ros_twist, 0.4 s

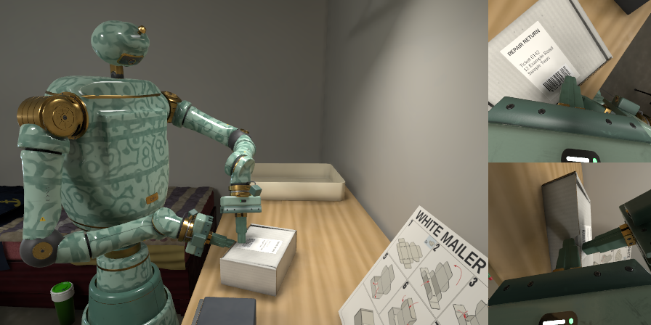R 433 -15 60, 86 38 -34, 31 13 94, 0. L 471 -24 88, 15 -34 -93, -78 -61 10, 0. Base. Camera 786 -781 502, -36 90 -23, 93 37 -1

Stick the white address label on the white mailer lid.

right_twist: {linear: {x: -0.008, y: -0.010, z: 0.025}, angular: {x: -0.01, y: 0.02, z: -0.03}}
right_gripper: {position: 0.000}
left_twist: {linear: {x: 0.005, y: 0.011, z: 0.026}, angular: {x: -0.01, y: -0.01, z: -0.02}}
left_gripper: {position: 0.000}
cmd_vel: {linear: {x: 0.000, y: 0.000}, angular: {z: 0.000}}
